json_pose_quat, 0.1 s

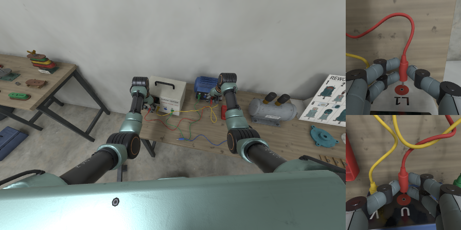R 640 -302 74, 22 1 -98, 23 97 7, 8, tips 0 -13 145, 12 13 146, -12 12 147. L 598 130 60, 2 -1 -100, 34 94 0, 8, tips 0 13 145, 12 -13 146, -12 -12 146. Base. Camera 125 -5 721, 54 -3 -84, -5 -100 0
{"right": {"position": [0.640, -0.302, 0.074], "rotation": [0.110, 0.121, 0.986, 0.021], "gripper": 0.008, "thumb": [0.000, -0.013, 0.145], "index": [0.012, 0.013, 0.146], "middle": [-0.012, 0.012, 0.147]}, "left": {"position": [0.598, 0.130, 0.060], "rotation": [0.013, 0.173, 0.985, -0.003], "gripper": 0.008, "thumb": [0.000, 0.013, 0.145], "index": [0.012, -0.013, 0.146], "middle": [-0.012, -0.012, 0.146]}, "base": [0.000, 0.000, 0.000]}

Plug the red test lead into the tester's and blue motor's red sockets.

{"right": {"position": [0.646, -0.305, 0.074], "gripper": 0.000, "thumb": [0.000, 0.001, 0.138], "index": [0.012, 0.001, 0.141], "middle": [-0.012, -0.001, 0.141]}, "left": {"position": [0.604, 0.127, 0.060], "rotation": [0.012, 0.178, 0.984, -0.003], "gripper": 0.000, "thumb": [0.000, -0.001, 0.139], "index": [0.012, -0.003, 0.143], "middle": [-0.012, 0.000, 0.141]}}
